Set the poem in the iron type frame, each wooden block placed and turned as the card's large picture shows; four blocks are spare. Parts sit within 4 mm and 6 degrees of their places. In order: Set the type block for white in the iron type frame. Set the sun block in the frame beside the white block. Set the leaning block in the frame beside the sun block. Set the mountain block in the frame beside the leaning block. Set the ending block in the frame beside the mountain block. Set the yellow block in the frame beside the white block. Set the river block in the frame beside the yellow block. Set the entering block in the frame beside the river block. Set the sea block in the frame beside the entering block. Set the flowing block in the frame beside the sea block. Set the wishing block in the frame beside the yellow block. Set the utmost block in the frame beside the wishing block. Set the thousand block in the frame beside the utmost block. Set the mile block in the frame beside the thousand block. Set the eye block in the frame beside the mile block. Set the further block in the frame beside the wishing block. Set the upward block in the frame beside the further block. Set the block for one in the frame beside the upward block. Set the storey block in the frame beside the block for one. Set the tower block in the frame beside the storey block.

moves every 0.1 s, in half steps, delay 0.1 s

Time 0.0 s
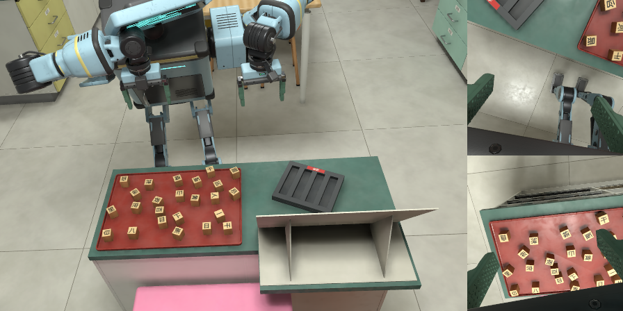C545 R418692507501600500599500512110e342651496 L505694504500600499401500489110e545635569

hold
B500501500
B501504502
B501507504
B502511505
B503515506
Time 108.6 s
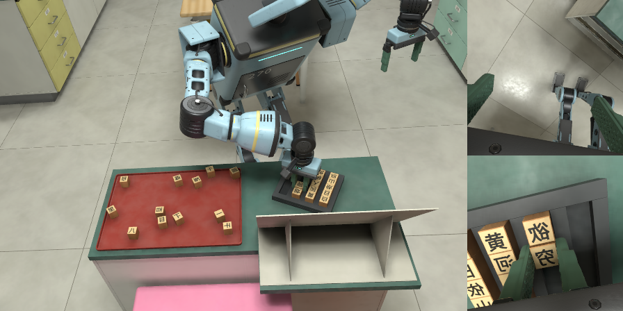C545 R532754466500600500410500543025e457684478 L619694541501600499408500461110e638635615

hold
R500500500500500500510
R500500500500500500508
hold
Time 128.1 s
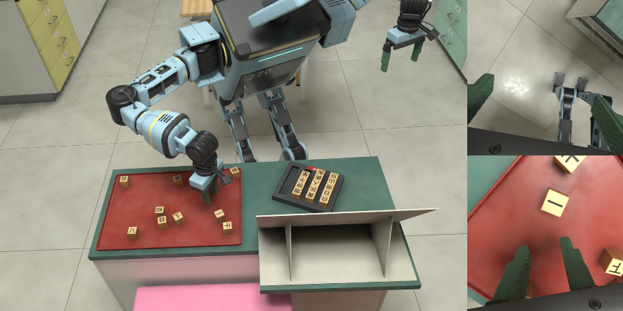C545 R459745452500600500443500418034e399686501 L619694541501600499408500461110e638635615

R383506462499572502500
R393508465499566502500
R409512472499558502500
R431516478499544502500
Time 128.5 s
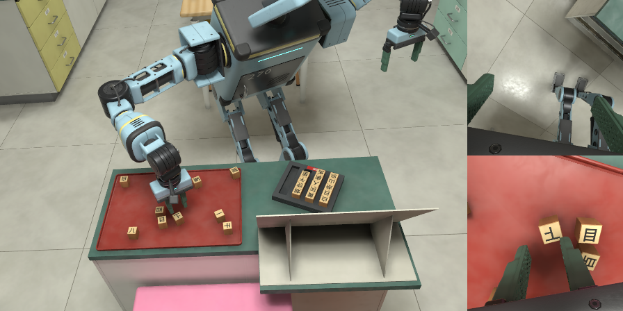C545 R435746443500600500409501458034e392687508 L619694541501600499408500461110e638635615

R456514485499526502500
R481510494500512500500
R494504499
hold
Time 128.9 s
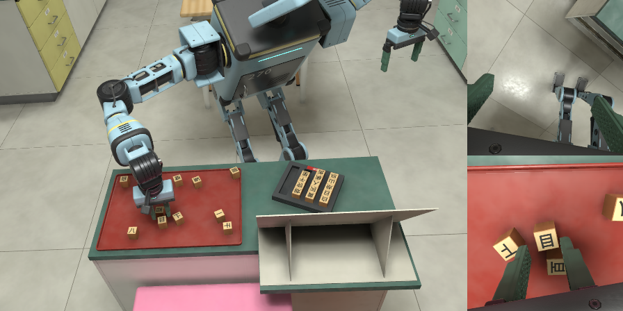C545 R424749440500600500402500481034e391688510 L619694541501600499408500461110e638635615

hold
R502512496
R501524494
R500530496
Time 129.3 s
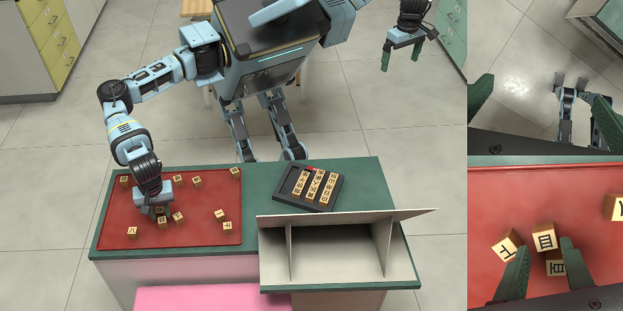C545 R424750440500600500402500481034e391688510 L619694541501600499408500461110e638635615

R500528500
R500520500
R500512500499500502466
hold
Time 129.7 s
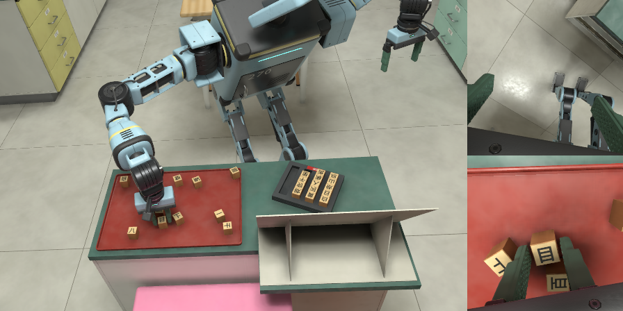C545 R424755439500600500402500481034e392689509 L619694541501600499408500461110e638635615

hold
hold
R500496500
R500480500
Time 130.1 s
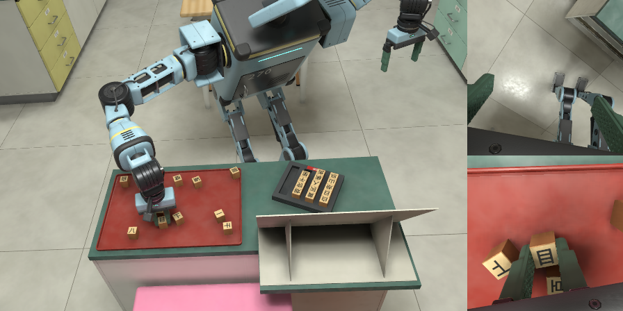C545 R424756439500600500402500481025e392689509 L619694541501600499408500461110e638635615

R500462500
R500452500
R502448501
R514456504500502500500
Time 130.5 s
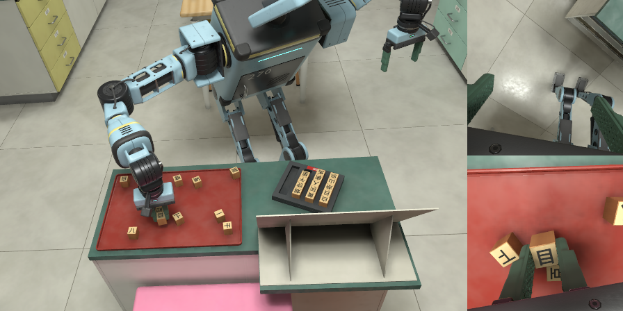C545 R424749439500600500402500481025e391688509 L619694541501600499408500461110e638635615

R528470511500504500500e502490496
R556482521500508500500e506490492
R581490530501512498500e510492487
R604496538501516498500
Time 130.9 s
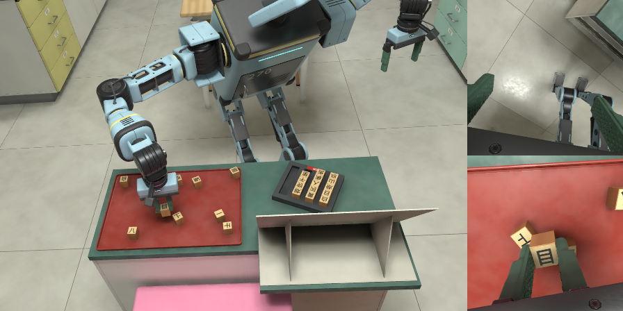C545 R430742442500600499401499484025e391686509 L619694541501600499408500461110e638635615

R614498543500518500500
R620500545500518500500
R622500546500520500500
R622500546500520500500e553494451
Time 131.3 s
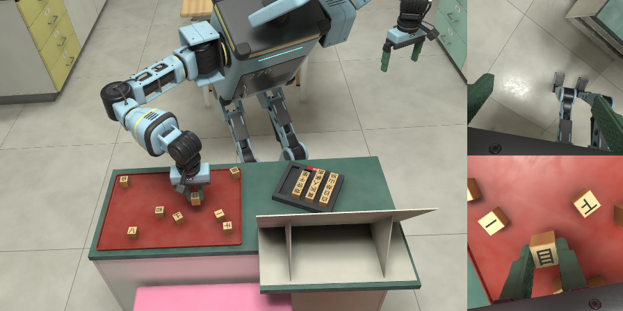C545 R454741451500600499400500496025e397686503 L619694541501600499408500461110e638635615

R618500545500518500500e560492450
R620500545501520498500e572496447
R620500545501520498500e578498450
R620500545500520500500e586498451
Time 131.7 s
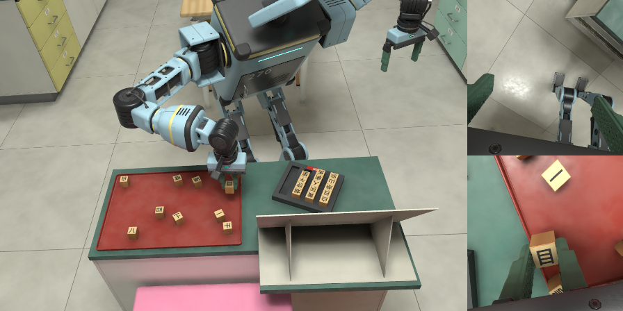C545 R480741461500600500401500511025e410685492 L619694541501600499408500461110e638635615

R622500546500520500500e596500453
R620502545500518500500e600498459
R621498544501518498500e605496466
R618498545498520499500e613496474
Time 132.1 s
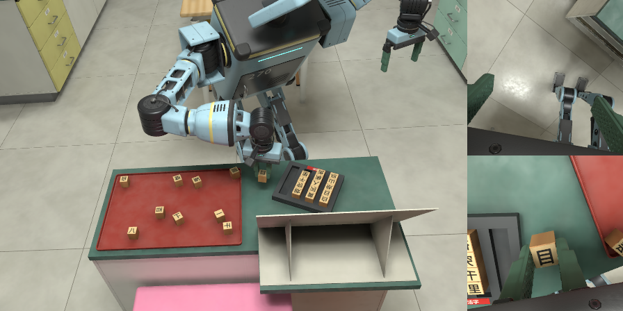C545 R507742471499600500403499525025e430684482 L619694541501600499408500461110e638635615

R617502546500520500500e616498482
R609504541500516500500e605504491
R592508535498514499500e593506498
R564514524499510497500
